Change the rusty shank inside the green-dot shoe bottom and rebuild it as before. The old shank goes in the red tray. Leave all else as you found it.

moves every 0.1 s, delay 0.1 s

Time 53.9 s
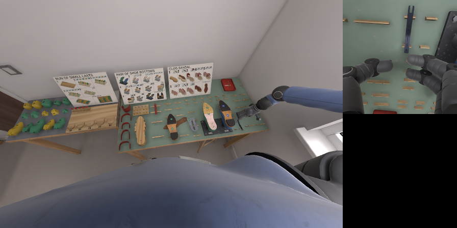C562 R651720357499599510401501485024t500476659i515522660m485522660e689563275

R494512470
R497514485496500500500
R499509494498500500500
R499502498
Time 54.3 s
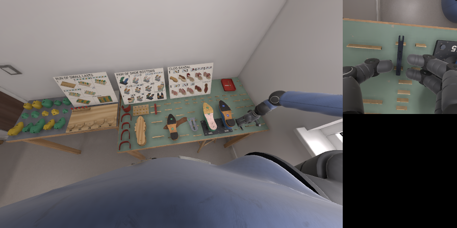C562 R649726346500600502401500484024t500476659i515522660m485522660e689565275

hold
R499498499
hold
hold
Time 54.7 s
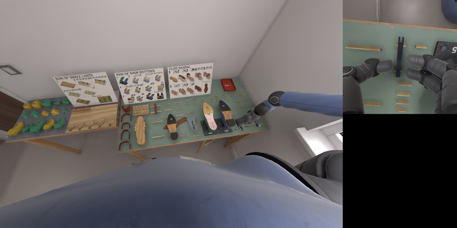C562 R649726346500600502401500483024t500476659i515522660m485522660e689565275

R499499500
hold
R499499500
hold
hold
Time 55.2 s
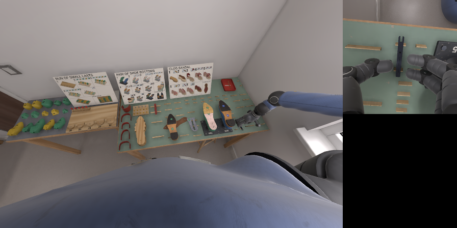C562 R649726346500600502401500483024t500476659i515522660m485522660e689565275

hold
R499496498496501499500
R499494497491501498500
R498493498490501498500
R498494498491501499500
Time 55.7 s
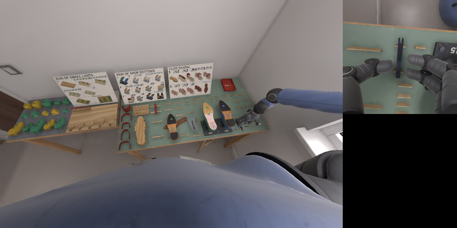C562 R649725346501600494401500484024t500476659i515522660m485522660e687566279

R499496497494501499500
hold
R500498498
hold
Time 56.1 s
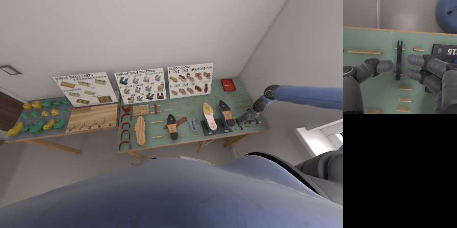C562 R650724344502599488401500485024t500476659i515522660m485522660e686566283

R499500500
R498507500e496501510
R499515500e495506511
R499519501501500500500e495510509
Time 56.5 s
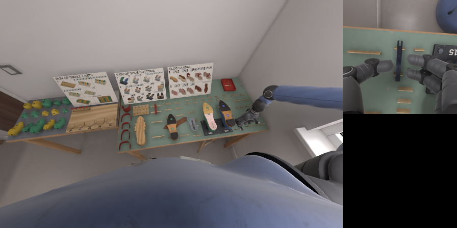C562 R649727345502599487401500485024t500476659i515522660m485522660e685566285

R500520499e495511508
R499516499
R499511500
R499505499501500500500
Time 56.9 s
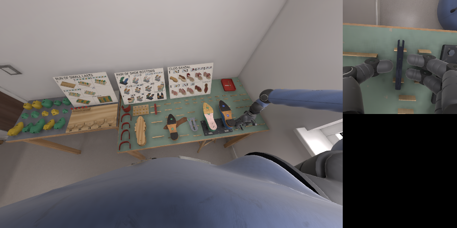C562 R650735345502599488401500485024t500476659i515522660m485522660e683570289

hold
hold
R499498499
Rt500507500i500495500m500495500
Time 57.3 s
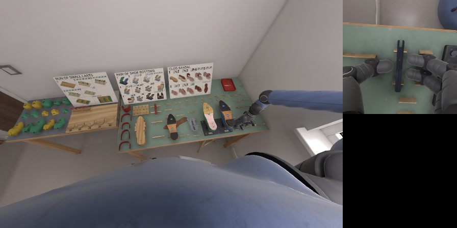C562 R650736345502599489401500485024t500476659i515522660m485522660e683571289

hold
Ri500495500m500495500
Rt500503500i500495500m500495500
Rt500502500i500495500m500495500
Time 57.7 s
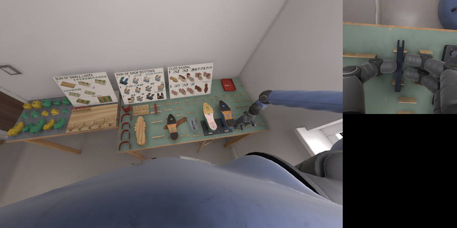C562 R650736345502599489401500485012t500483659i515517660m485517660e683571289

Rt500503500i500495500m500495500
Rt500504500i500495500m500495500
Rt500501500i500494500m500495500
Rt500500499i500499499m500500499
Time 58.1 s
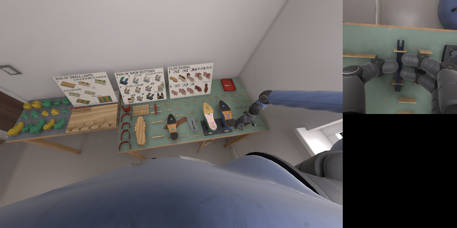C562 R650736345502599489401500485003t500486659i515511661m485512660e683571289

Rt500501497i500499498m500499498
Rt500502498m500500499
Rt500503499i500498500m500498500
Ri500498500
hold
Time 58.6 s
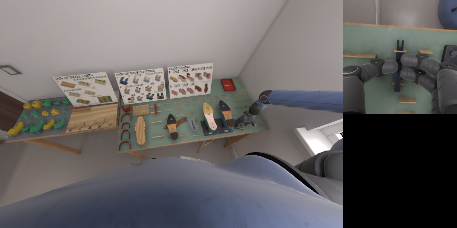C562 R650736345502599489401500485003t500485658i515511660m485511660e683571289

Rm500498499
R499497499
R499492499
R499488499
R499486499
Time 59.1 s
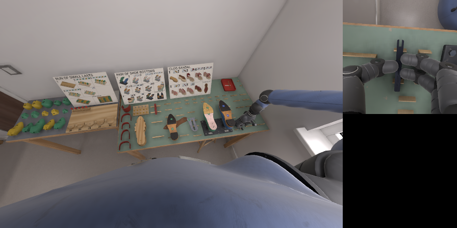C562 R650735345502599489401500485003t500486659i515511660m485511660e683570288

R499489499
R499494499
hold
hold
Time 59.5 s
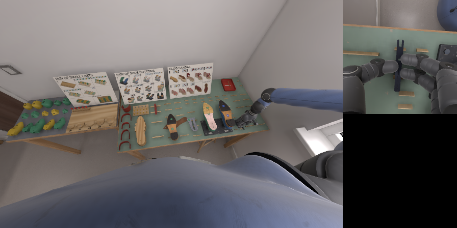C562 R650731345502599489401500485003t500486659i515511660m485511660e684568287

R498488500
R496475501
R494462501
R492454501
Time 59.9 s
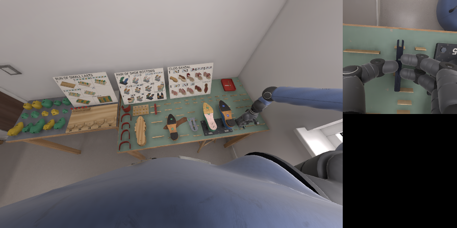C562 R649727345502599489401500485003t500486659i515511660m485511660e685567285

R491448502e506481489
R489448502
R483451502
R474456500
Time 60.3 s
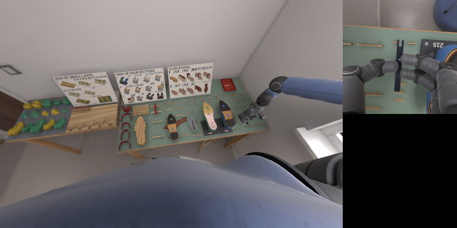C562 R646706347502599490401500485003t500486659i515511660m485511660e688559278

R461466499501500500500
R450478496502500500500
R444489494503500500500e494500518
R442496494503500501500e491501524
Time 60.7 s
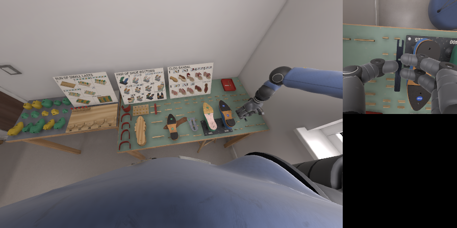C562 R631692347502600492401501486003t500486659i515511660m485511660e688557279

R442500494503500501500
R442501493503500501500
R442500493503499501500
R443500493503499501500e484508533
